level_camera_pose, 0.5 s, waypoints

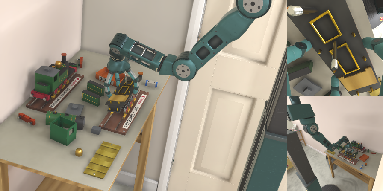R 17 918 1517, 17 98 -5, 23 -9 -97, 99, tips 0 -54 152, 53 31 152, -50 29 153. Base. Camera 1013, 7 52 85, 99 -12 0
R504729629517598495523491403099t500500500i500500500m500500500 B500500500

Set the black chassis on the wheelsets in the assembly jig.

R504732630517598495524491403084t500511499i482489498m508494500
